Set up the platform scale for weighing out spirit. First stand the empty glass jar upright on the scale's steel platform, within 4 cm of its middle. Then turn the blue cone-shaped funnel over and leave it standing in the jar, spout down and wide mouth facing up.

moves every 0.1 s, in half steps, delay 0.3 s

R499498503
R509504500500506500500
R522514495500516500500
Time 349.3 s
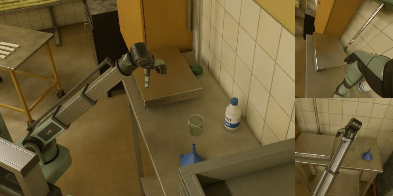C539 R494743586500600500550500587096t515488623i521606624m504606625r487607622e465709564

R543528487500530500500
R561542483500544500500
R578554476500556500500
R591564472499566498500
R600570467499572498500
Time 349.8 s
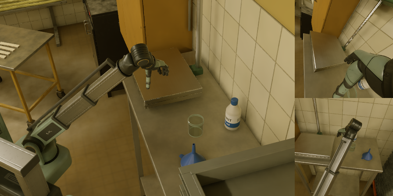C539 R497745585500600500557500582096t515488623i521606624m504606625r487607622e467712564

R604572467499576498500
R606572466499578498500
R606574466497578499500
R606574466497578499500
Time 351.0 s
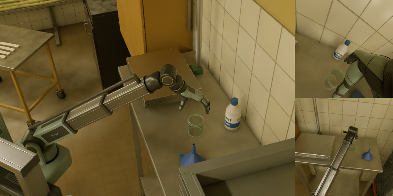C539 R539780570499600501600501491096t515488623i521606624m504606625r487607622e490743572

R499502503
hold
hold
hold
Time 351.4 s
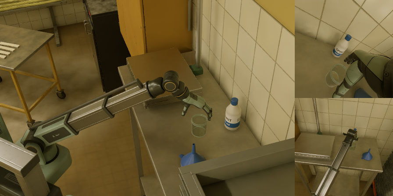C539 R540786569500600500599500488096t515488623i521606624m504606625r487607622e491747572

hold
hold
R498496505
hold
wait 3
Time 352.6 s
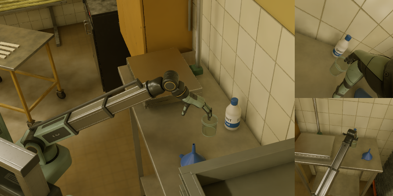C539 R541785570501600500599499487096t515488623i521606624m504606625r487607622e490747573

R556502505492534475500
R555502506492532475500
R549502504493530477500
R538502505495524480500
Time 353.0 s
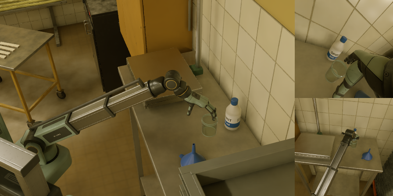C539 R547786569510599496596489474096t515488623i521606624m504606625r487607622e492750577

R529500503495518485500
R520500503
hold
R504498503499502498500
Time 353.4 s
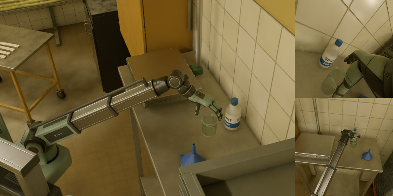C539 R555786570521597490589477460096t515488623i521606624m504606625r487607622e496754583

hold
hold
hold
R499502503t500503501i500497501m500497500r500497500
R497506504t500505501i500495501m500495500r500495500
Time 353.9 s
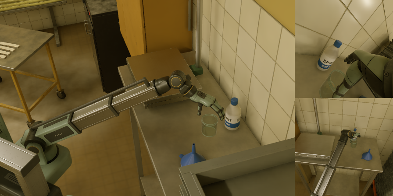C539 R557786569523597488586474457096t515488623i521606624m504606625r487607622e497756585

R497510504m500495500r500495500
R496512504t500504501i500496501m500498500
R496514504t500501500i500499500m500498500
R496514504m500499500
R497514504
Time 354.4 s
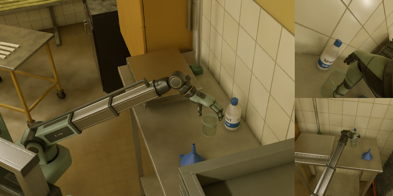C539 R557787570523597488586474457093t515493624i521600625m504601625r488601622e497756586

R499514503i500501500
R499514503
R499516503
R499516503
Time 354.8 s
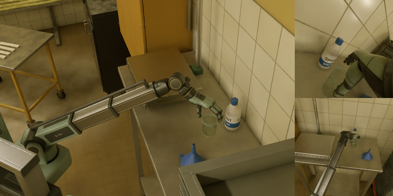C539 R557790570523597488586474457091t515494624i521600625m504600625r488601622e496758586

R499516503
R501514502
R501514502
R501514502
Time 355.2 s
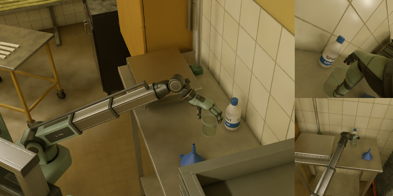C539 R556792570523597488586474457092t515494624i521600626m504600625r488601622e496761586

R499514503
R499514503
hold
hold
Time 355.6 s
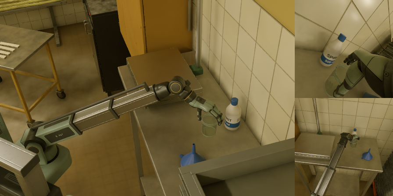C539 R557795570523597488586474457092t515494624i521600626m504600625r488601622e496763586

hold
hold
Rt500502500i500499500m500499500r500499500
Rt500506500i500496500m500495500r500495500
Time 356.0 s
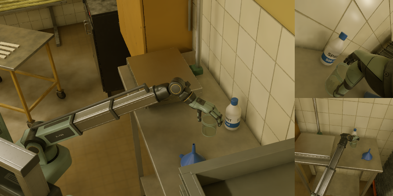C539 R557797570523597488586474457091t515494624i521600626m504600625r488601622e496765586

Ri500496500
Rt500505500i500496500m500495500r500495500
Rt500505500i500496500m500495500r500495500
Rt500506500i500496500m500495500r500495500
Rt500506500i500496500m500495500r500495500
Rt499500500i500496500m500499500r500495500
Rt499501500i500501500
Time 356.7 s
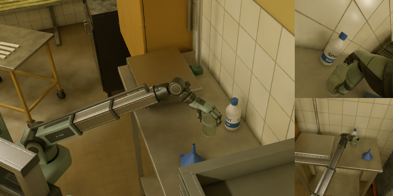C539 R557797570523597488586474457076t515502624i521593626m504593625r488593622e496765586

Rt500508500i500499500m500498500
Rt501516500i500495500m500496500
Rt501520500i500491501m500494500
R499496503r500497500
R497484504t501518499i500489500m500492499
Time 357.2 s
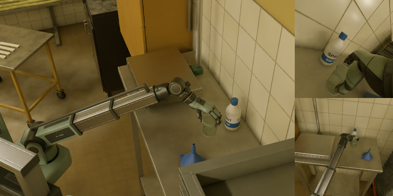C539 R557797570523597488586474457072t515505624i521591625m504592625r488588622e496765586

R495466507
R487446522i499490500r500497500
R473432540t500519499i499492500r500497500
R454428568
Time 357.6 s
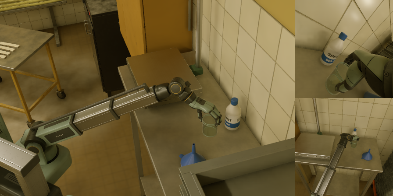C539 R557796570523597488586474457070t516506625i521590626m504591625r487587622e496765586

R438430590
R426432607
R424436615
R421438618
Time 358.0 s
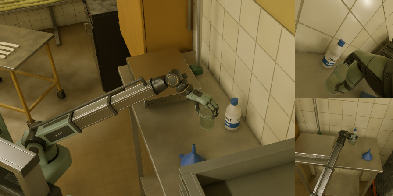C539 R553787576523597488586474457070t516505625i521590625m504591625r487586622e494757590

R422440620
R423444622
R424450624
R426456627
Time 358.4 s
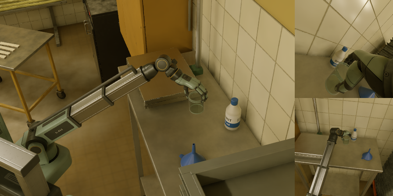C539 R540776596523596488586474457070t516505625i521590625m504591625r487586622e481747608

R426462629
R428468633
R429474635503498501500
R431482638
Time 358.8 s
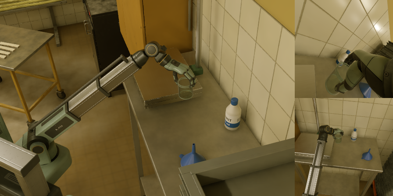C539 R528769615523596488586474457070t516505625i521589625m504591625r487586622e470741625

R434486639t499519499m501494500
R436494640
R438496639
R440498638
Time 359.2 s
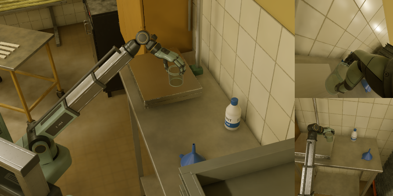C539 R519766633523597489587474457070t516505625i521589625m504591625r487586622e463739638

R441502635
R450514617
R458528595
R473540561
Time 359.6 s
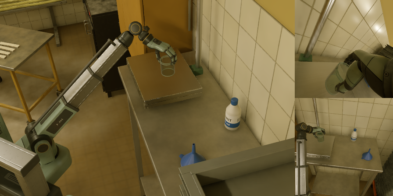C539 R510765654523597489587474457070t515505625i521589625m504591625r487586622e455738656

R484542535
R494532514
hold
hold
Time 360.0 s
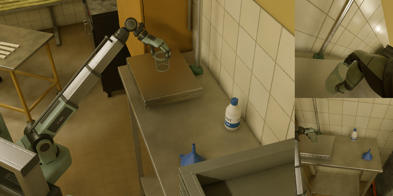C539 R503770669523597489587474457070t515505625i521589625m504591625r487586622e449741670

hold
hold
hold
hold
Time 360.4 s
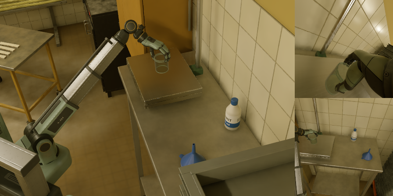C539 R503773670523597489587475457070t515505625i521589625m504591625r487586622e448745672

hold
R501498497
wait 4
R499500503
R499506503
R500510500
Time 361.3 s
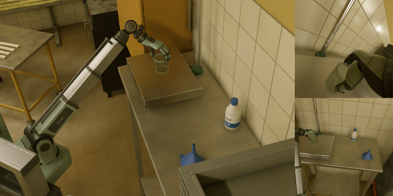C539 R503773669523597489587475457070t515505625i521589625m504591625r487586622e448745671

R500512500
R500514500
R500514500
R500514500
R500514500
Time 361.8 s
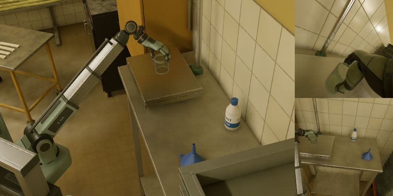C539 R503774669523597489587475457070t515505625i521589625m504591625r487586622e448746671

R501514502
R500498500
R501496502
hold
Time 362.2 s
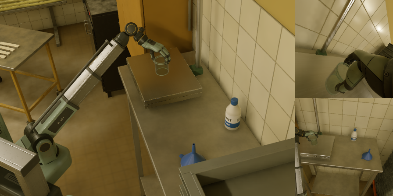C539 R503777669523597489587474457070t515506625i521590625m504591625r487586622e448748671

hold
hold
hold
Rt500516499m500494500r501497500
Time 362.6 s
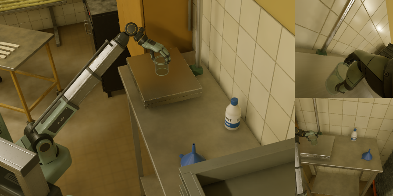C539 R503777669523597489587475457070t515506625i521590625m504591625r487586622e448748671

Rt500507500i500496500m500497500r501499500
Rt500499500i500501500m500501500r500501500
hold
Ri500501500m500501500r500501500
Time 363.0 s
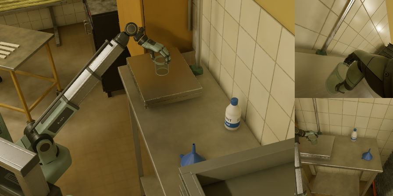C539 R503776669523597489587475457070t515506625i521590625m504591625r487586622e448748671

Rt500500501i500501500m500501500r500501500
Rt500499500i500502500m500502500r500503500
R499494503t500494500i500506500m500505500r500507500
R499476503t500493499i500506500m500506500r500510500
